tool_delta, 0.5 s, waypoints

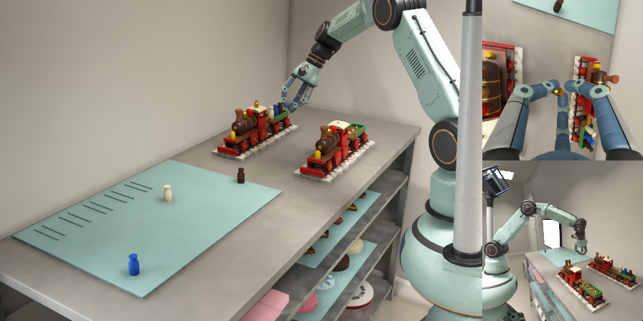R 164 482 1613, -47 87 -12, -54 -17 82, 13, tips 0 -15 147, 10 6 145, -15 9 147. Base. Camera 683, 0 39 92, 100 -1 0

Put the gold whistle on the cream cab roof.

R403437426491519488487t500503498i501500500m503496498 B500500500
